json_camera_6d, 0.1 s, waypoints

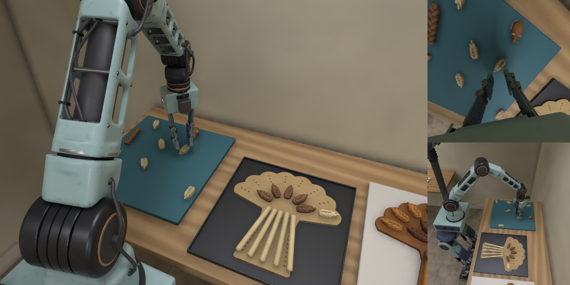R -94 -6 1005, 1 79 61, 92 -24 31, 30. Base. Camera 674, -1 -80 -60
{"arm": {"position": [-0.094, -0.006, 1.005], "rotation": [-0.396, -0.555, 0.732, 0.918, -0.244, 0.311], "gripper": 0.030}, "base": [0.000, 0.000, 0.000]}

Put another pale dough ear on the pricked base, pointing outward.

{"arm": {"position": [-0.170, -0.033, 1.044], "rotation": [-0.226, -0.596, 0.770, 0.974, -0.140, 0.177], "gripper": 0.030}, "base": [0.000, 0.000, 0.000]}
